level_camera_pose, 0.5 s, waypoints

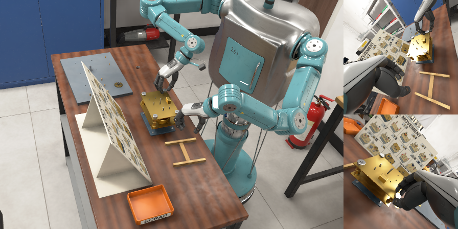R 86 922 1141, -4 100 -2, -91 -5 -42, 18, tips 15 30 124, 24 63 125, 6 63 126. L 168 861 864, 0 100 0, 92 0 -39, 33, tips 16 -23 124, 21 -71 126, 4 -71 126. Base. Camera 1892, 8 68 73, 99 -12 0
R521730535496600498409495458018t500500500i500500500m500500500 L542715466500600500592500461033t500500500i500500500m500500500 B500500500

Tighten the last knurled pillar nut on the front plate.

R521731535496600497423495436021i500501500m500502500 L542715466500600500592500461034t500501500
